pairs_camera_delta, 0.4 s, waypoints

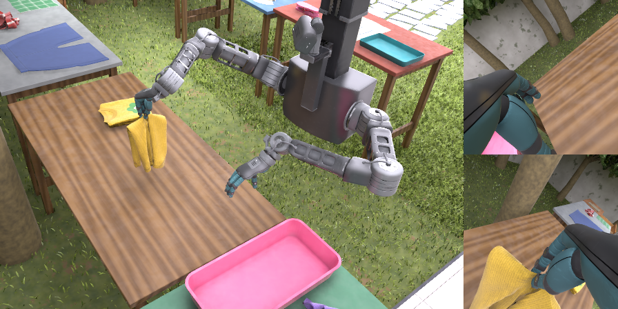R -340 -153 1732, -13 74 66, -85 -42 31, 0, tips 15 41 125, 22 55 127, 2 50 125, -13 47 122. L 36 121 1614, -21 80 56, 87 -11 48, 96, tips 15 10 124, 21 -104 124, 4 -105 125, -13 -105 121. Base. Camera 1335, 6 -77 -63

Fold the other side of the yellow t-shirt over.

R: position x=-17 y=-17 z=+16 rotation rx=+1.5 ry=-4.0 rz=-1.0 thumb thumb_x=+6 thumb_y=+42 thumb_z=-26 index index_x=-3 index_y=-29 index_z=-15 middle middle_x=+4 middle_y=-12 middle_z=-7 | L: position x=+0 y=+0 z=+0 thumb thumb_x=+0 thumb_y=+0 thumb_z=+0 index index_x=+0 index_y=+0 index_z=+0 middle middle_x=+0 middle_y=+0 middle_z=+0 ring ring_x=+0 ring_y=+1 ring_z=+0 | base forward=+0 left=+0 turn_left=+0.0
